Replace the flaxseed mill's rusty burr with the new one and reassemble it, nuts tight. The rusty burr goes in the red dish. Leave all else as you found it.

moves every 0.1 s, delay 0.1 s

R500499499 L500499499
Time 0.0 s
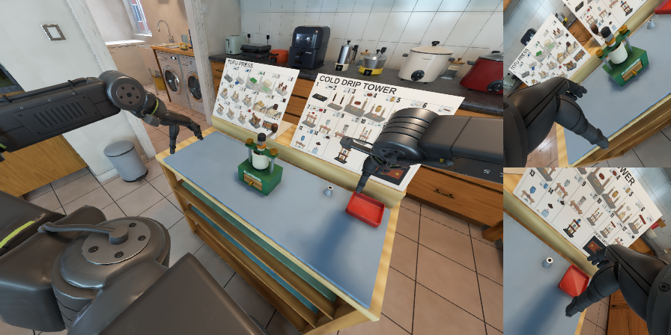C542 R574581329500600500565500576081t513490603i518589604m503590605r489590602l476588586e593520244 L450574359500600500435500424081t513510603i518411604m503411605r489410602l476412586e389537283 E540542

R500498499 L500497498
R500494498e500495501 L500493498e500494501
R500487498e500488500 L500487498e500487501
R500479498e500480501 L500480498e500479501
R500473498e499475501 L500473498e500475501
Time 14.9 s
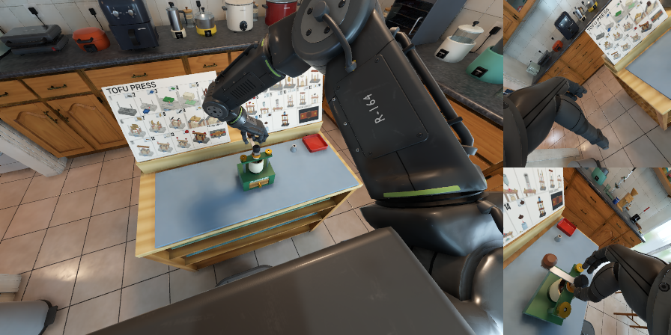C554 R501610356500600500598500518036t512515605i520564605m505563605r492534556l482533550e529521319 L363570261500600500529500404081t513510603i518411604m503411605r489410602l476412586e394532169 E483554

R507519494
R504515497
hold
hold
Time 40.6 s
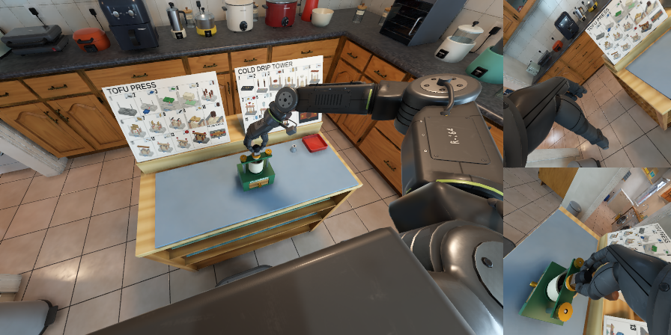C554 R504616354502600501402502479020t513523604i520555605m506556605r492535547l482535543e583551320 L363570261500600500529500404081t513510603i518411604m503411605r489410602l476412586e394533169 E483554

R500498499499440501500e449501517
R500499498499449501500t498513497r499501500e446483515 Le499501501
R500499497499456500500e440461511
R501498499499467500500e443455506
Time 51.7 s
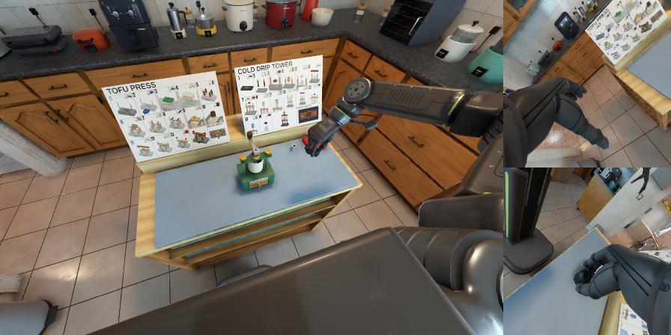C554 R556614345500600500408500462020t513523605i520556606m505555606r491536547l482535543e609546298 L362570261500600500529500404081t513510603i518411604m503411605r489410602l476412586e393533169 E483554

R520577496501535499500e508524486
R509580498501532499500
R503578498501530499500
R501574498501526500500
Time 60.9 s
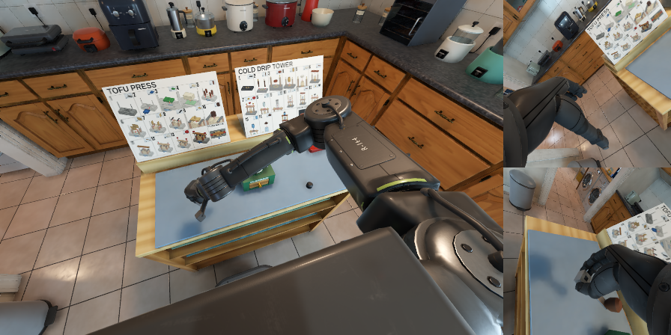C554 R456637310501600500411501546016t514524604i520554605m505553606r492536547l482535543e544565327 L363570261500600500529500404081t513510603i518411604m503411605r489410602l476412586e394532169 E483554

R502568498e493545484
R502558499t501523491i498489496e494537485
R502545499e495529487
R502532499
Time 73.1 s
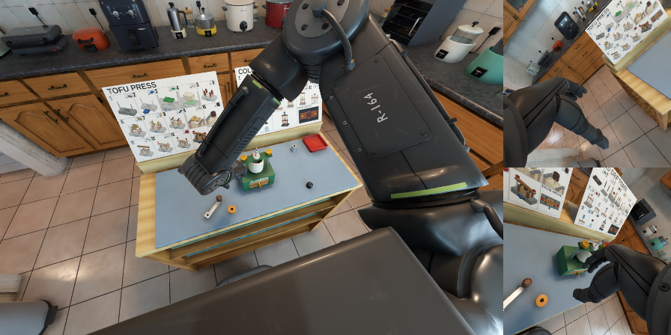C554 R485614322500600500550500586039t513513605i520565605m505565605r492533556l482532550e525522319 L363570261500600500529500404081t513510603i518411604m503411605r489410602l476412586e394533169 E483554

R548483555500543500500
R552494559500539500500
R553502559500537499500
R552505557500535499500e522515511
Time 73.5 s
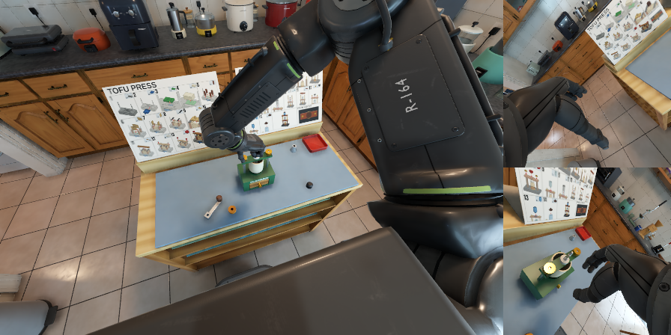C554 R500608340500600499585501552039t513513605i520565605m505565605r492533556l482532550e535514318 L363570261500600500529500404081t513510603i518411604m503411605r489410602l476412586e394533169 E483554

R545505548501530499500e511510506
R535503538501523500500e506508504
R521501523502514500500
R511500511
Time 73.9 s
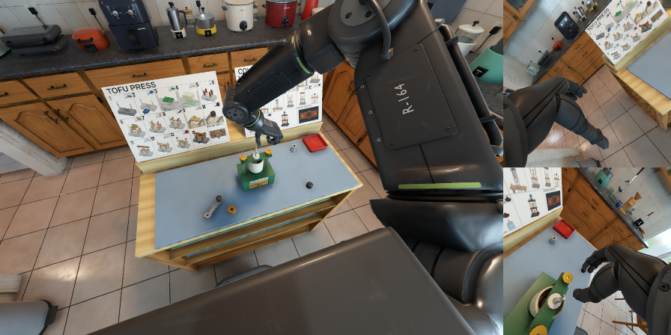C554 R514610356500600499598500522039t513513605i520565605m505565605r492533556l482532550e541518320 L363570261500600500529500404081t513510603i518411604m503411605r489410602l476412586e394533168 E483554

hold
hold
hold
hold
R502508499t500501500
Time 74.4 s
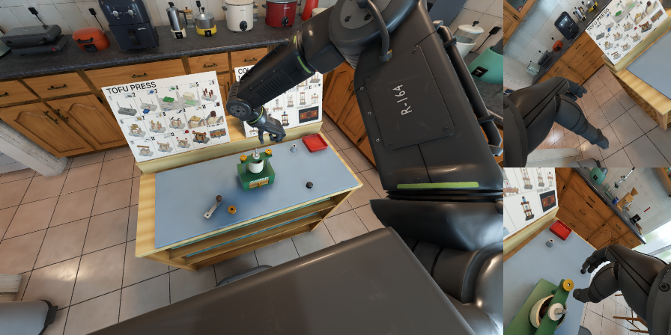C554 R516610357500600500598500518039t513513605i520565605m505565605r492533556l482532550e541519321 L363570261500600500529500404081t513510603i518411604m503411605r489410602l476412586e394533169 E483554

R502518499t500506499i500497500m500497500r500500499l501501499
R502529499t500502500i500498500m500498500r500501500l501500500
R502533500t500503500
R501532499t501508499i500496499m500496499r500500498l500500499e496526509
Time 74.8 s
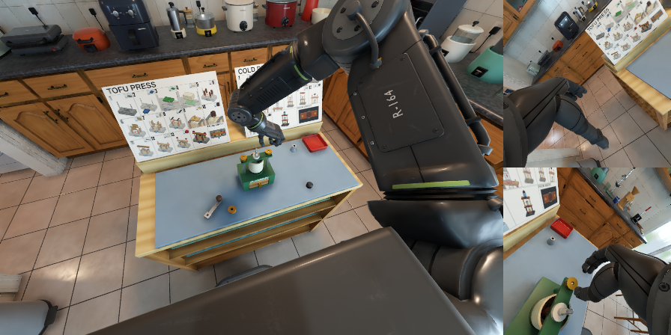C554 R516616357500600500598500518034t513516604i520563605m505563605r492534555l482533550e540522322 L363570261500600500529500404081t513510603i518411604m503411605r489410602l476412586e394533169 E483554

R502526499t500502500i500499500m500499500r500499500l499500500
R502516499t500498500l499500500
R502508499r500500501l500500501
R501502499
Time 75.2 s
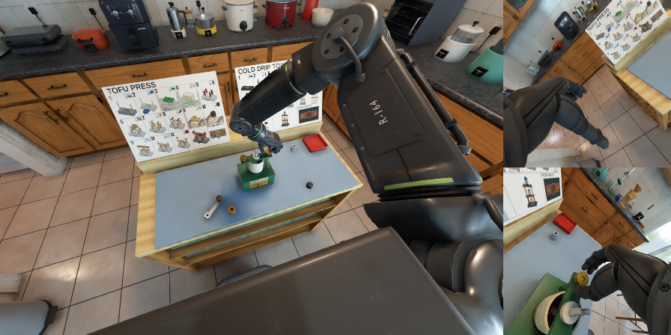C554 R516624357500600500598500518031t513518604i520562605m505562605r492533555l482533550e539529324 L363570261500600500529500404081t513510603i518411604m503411605r489410602l476412586e394533168 E483554

Rt500499500
hold
hold
R501499500500499500500t500505500i500495500m500495500
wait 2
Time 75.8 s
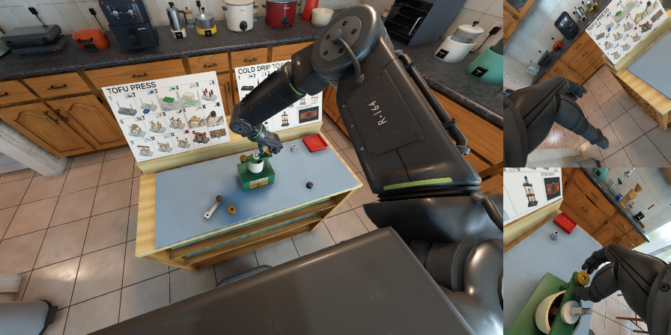C554 R516625357500600500598500519031t513517604i520561605m505561605r492534556l482533550e539530324 L363570261500600500529500404081t513510603i518411604m503411605r489410602l476412586e394533169 E483554

R501500499500499500500t500504500i500495500m500495500
R501500499500498500500i500495500
R502500499500497500500t500501500i500495500m500495500
R502499499500492500500t500503499i500498499m500499499
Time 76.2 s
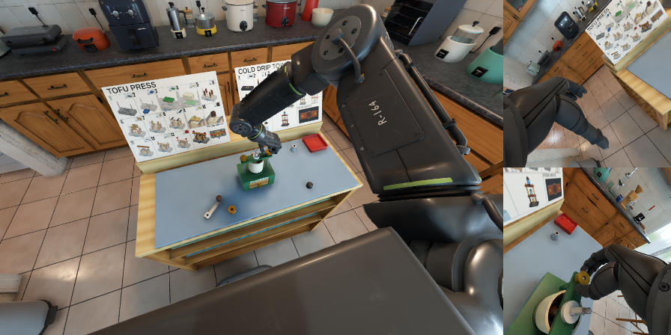C554 R516625357501600500598499520021t513522604i520555605m505556605r492534556l482533550e539530324 L363570261500600500529500404081t513510603i518411604m503411605r489410602l476412586e394533169 E483554

R501500499500486500500t501513497i499495498m500495498r500500498l500500498
R501500499500472500500t502522493i498491497m500492496l501500498e512493499
R501500500500459500500t501524492i498489497m499490496r500500497e522493500
R502499499499449501500i498488497l501500498e533494500
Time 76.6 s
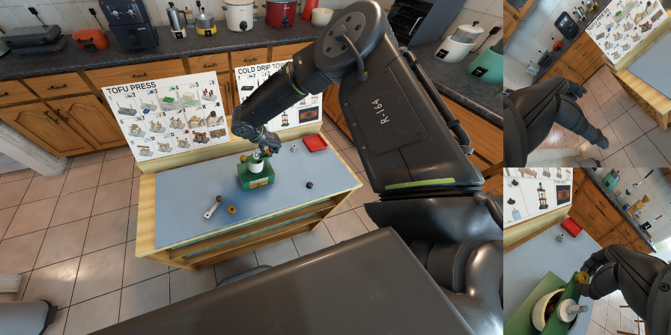C554 R516625357501600500594499534019t514523604i520554605m505554605r492534554l482533549e541528324 L363570261500600500529500404081t513510603i518411604m503411605r489410602l476412586e394533169 E483554

R502499499499448501500i499488496m499490496r500500498e539498500
R502499499500461501500m500490496r500500498l500500498
Rr500500498l500500498
hold
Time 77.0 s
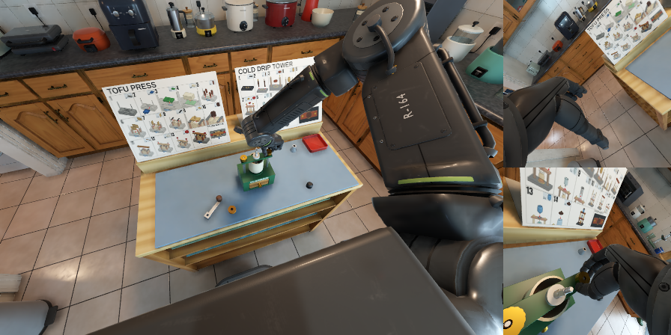C554 R516625358500600500562500579017t514523604i520553605m504553605r492534552l483533547e552527324 L363570261500600500529500404081t513510603i518411604m503411605r489410602l476412586e394533169 E483554

Rr500500498l500500498
hold
R501500499500500500500
R502500498500487500500t500521493i498490497m500491497r500501498l500501499e518509501
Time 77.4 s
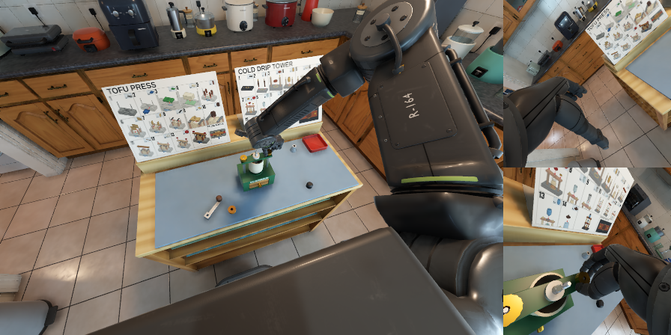C554 R516625357500600500556500583017t513524604i521553605m505554605r492533550l482533545e553527324 L363570261500600500529500404081t513510603i518411604m503411605r489410602l476412586e394533169 E483554

R502500498499465500500t500519493i498491497m500492497e549522499
R502500498499444500500t500518494e580534492
R502500498500432501500t500517494i498491497r499501499l500501499e590545483
R502500498500427501500t500516495e587548474
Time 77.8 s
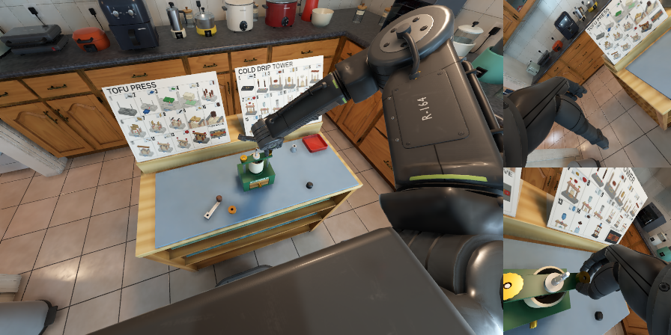C554 R516625357501600499529501596017t513524604i520554605m505555605r492534548l482534544e566532323 L363570261500600500529500404081t513510603i518411604m503411605r489410602l476412586e394533168 E483554

R503500498501426501500e573543470
R503500498501432501500t500515495r500501499e551532474
R503500498501442502500
R502500499500451502500t500514496
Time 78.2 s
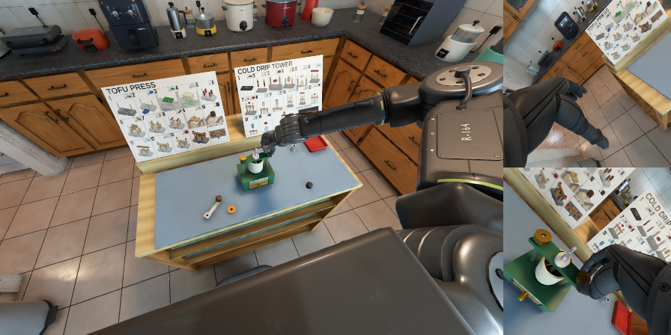C554 R515625357502600498449502586018t512525604i520555605m505555605r491535547l482535543e590545315 L362570261500600500529500404081t513510603i518411604m503411605r489410602l476412586e393533168 E483554

R502499499500457502500r500501500e499492500
R502499500500458501500t502513496e501509500
R502499500501458501500t502514496e504530498 Le499501501
R502499499500456502500
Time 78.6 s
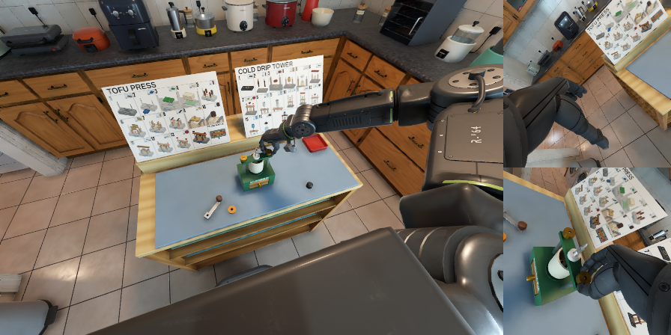C554 R516625357502600499412502548018t512524604i520554605m505555605r492536547l482535543e593545314 L363570261500600500529500404081t513510603i518411604m503411605r489410602l476412586e394533168 E483554

R502500499499450502500
R502500499499440501500
R501500499499432501500
R501500499499428501500e449513526
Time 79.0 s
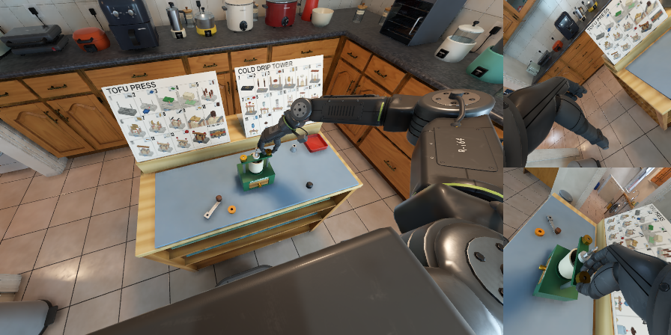C554 R516624357502600500400502494018t513524604i520555605m505555605r492536547l482535543e590555315 L363570261500600500529500404081t513510603i518411604m503411605r489410602l476412586e393533169 E483554

R501499498499433501500e445503525 Le500498501
R501499498499443501500e445488523
R500500497498451500500e441470520
R500500498499459500500i499493498m500493497e434456516 Le499500501
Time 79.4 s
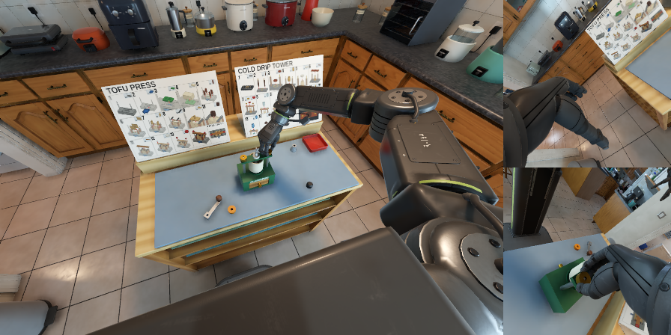C554 R516625357500600500433500426018t512523604i519553605m505554605r492536547l482535543e575557323 L363570261500600500529500404081t513510603i518411604m503411605r489410602l476412586e394532168 E483554

R501498499500472499500e448463510
R502498501t502518495i500496499m500496499
Rt501519495
hold
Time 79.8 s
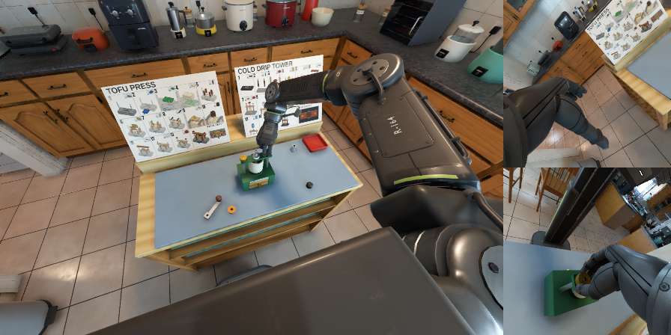C554 R516624357500600500464500407018t512522605i519552605m505553604r492536547l482535543e558546327 L363570261500600500529500404081t513510603i518411604m503411605r489410602l476412586e394532168 E483554

hold
Rt501516495i499493498m500493497
Rt501508498i499496499m500496499
R502499499500501500500t501500500i500499500m500499500
R502499499500506500500t500499500i500501500m500501500
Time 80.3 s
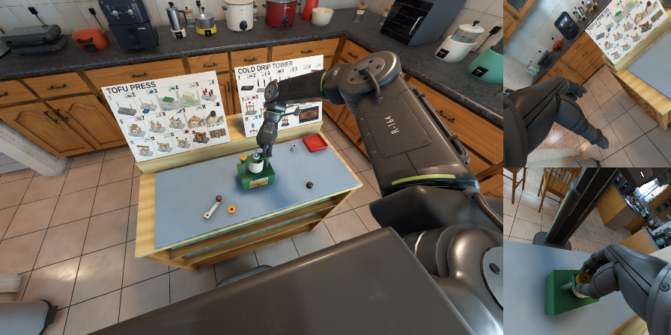C554 R516624357501600500465500406018t512523605i520553605m505554605r492536547l482535543e557545327 L363570261500600500529500404081t513510603i518411604m503411605r489410602l476412586e394532168 E483554

R502498500500513501500t500499500i500502500m500502500
R502497500501527500500t500498500i500503500m500502500e531504495
R502496500501544500500t500498500i500503500m500503500e552509489
R502496499500559500500t500497500i500505500m500504500r500498502l500500502e567514482
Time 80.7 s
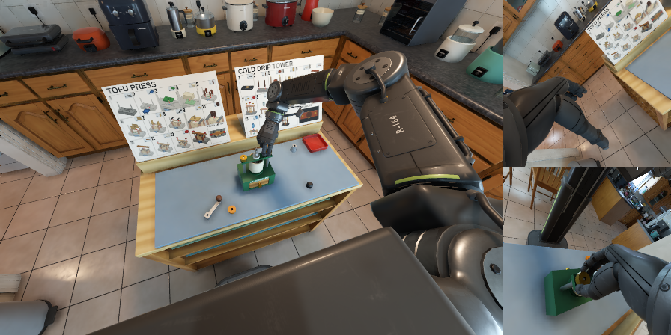C554 R516624357501600500453500412022t512521605i520556605m505557606r492536547l482535543e561545327 L363570261500600500529500404081t513510603i518411604m503411605r489410602l476412586e394532168 E483554

R502496499500567501500r500498503l500499503e570514476
R502497500501569501500r500498506l500499505e562506473
R502497500501570501500
R500497500501563502500e534487480
